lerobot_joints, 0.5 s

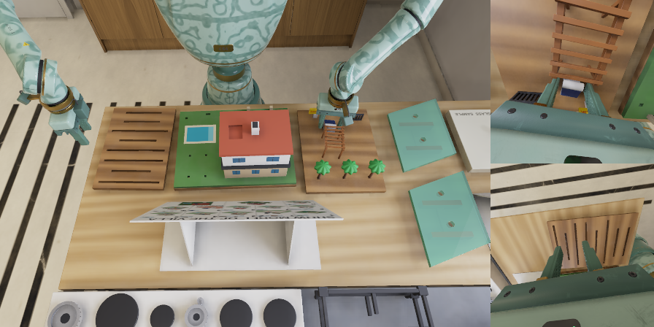R joints 91 65 -102 103 -121 90 96, 439 -361 172, 0 0 -100, -99 -11 0, 38. L joints 82 65 -123 116 -135 64 36, 322 330 35, 0 0 -100, -14 -99 0, 48. Torso joints 409. Base. Camera 938 72 878, -49 -1 -87, 1 100 -2
{"right_j1.pos": 91.0, "right_j2.pos": 64.9, "right_j3.pos": -102.5, "right_j4.pos": 102.7, "right_j5.pos": -121.1, "right_j6.pos": 89.6, "right_j7.pos": 95.9, "right_grip.pos": 34, "left_j1.pos": 82.3, "left_j2.pos": 65.4, "left_j3.pos": -123.4, "left_j4.pos": 115.9, "left_j5.pos": -135.0, "left_j6.pos": 63.5, "left_j7.pos": 36.0, "left_grip.pos": 44, "t1.pos": 409.4, "forward.pos": 0.0, "left.pos": 0.0, "turn_left.pos": 0.0}

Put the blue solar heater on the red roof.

{"right_j1.pos": 91.0, "right_j2.pos": 64.9, "right_j3.pos": -102.5, "right_j4.pos": 102.7, "right_j5.pos": -121.1, "right_j6.pos": 89.6, "right_j7.pos": 95.9, "right_grip.pos": 34, "left_j1.pos": 82.8, "left_j2.pos": 65.8, "left_j3.pos": -123.4, "left_j4.pos": 116.3, "left_j5.pos": -134.9, "left_j6.pos": 64.0, "left_j7.pos": 35.5, "left_grip.pos": 1, "t1.pos": 409.4, "forward.pos": 0.0, "left.pos": 0.0, "turn_left.pos": 0.0}
